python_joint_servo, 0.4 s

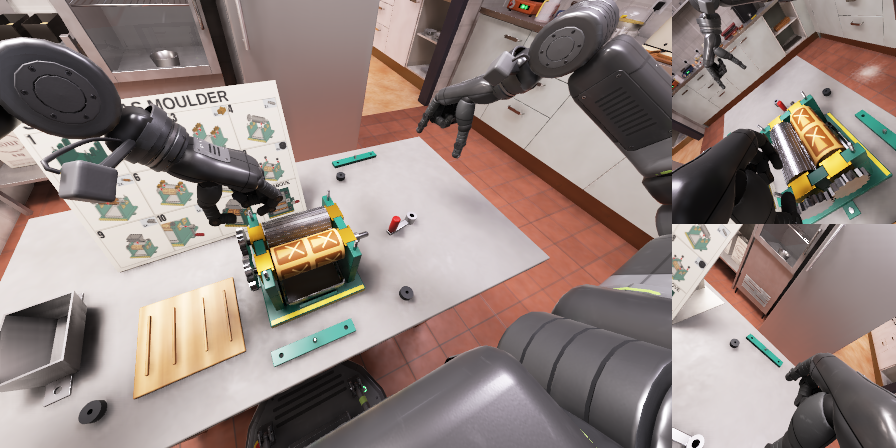R joints 136 88 -104 109 91 -76 13, 447 -431 1000, -1 0 -100, 99 15 -1, 63, tips 15 -7 124, 15 98 126, 6 44 74, -10 40 66, -21 39 59. L joints 124 31 -102 108 126 -52 -23, 396 -12 971, -3 2 -100, 3 100 2, 17, tips 17 -24 106, 17 -69 107, 6 -44 74, -10 -40 66, -21 -40 59. Torso joints 191. Base. Camera 140 -35 1266, 53 -29 -80, -40 -91 6
right.servo_j([2.379, 1.532, -1.807, 1.900, 1.590, -1.335, 0.235])
right.gripper.move(0.063)
right.move_thumb(0.015, -0.007, 0.124)
right.move_index(0.015, 0.098, 0.126)
right.move_middle(0.006, 0.044, 0.074)
right.move_ring(-0.010, 0.040, 0.066)
right.move_little(-0.021, 0.039, 0.059)
left.servo_j([2.164, 0.543, -1.773, 1.885, 2.201, -0.905, -0.397])
left.gripper.move(0.017)
left.move_thumb(0.017, -0.024, 0.106)
left.move_index(0.017, -0.069, 0.107)
left.move_middle(0.006, -0.044, 0.074)
left.move_ring(-0.010, -0.040, 0.066)
left.move_little(-0.021, -0.040, 0.059)
torso.move(0.191)
base.move(0.000, 0.000, 0.000)

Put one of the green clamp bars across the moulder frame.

right.servo_j([2.294, 1.341, -1.976, 1.781, 1.516, -1.082, 0.349])
right.gripper.move(0.035)
right.move_thumb(0.015, 0.014, 0.124)
right.move_index(0.015, 0.079, 0.125)
right.move_middle(0.006, 0.044, 0.073)
left.servo_j([2.345, 0.744, -1.896, 2.030, 2.095, -0.854, -0.084])
left.gripper.move(0.018)
left.move_little(-0.022, -0.039, 0.058)
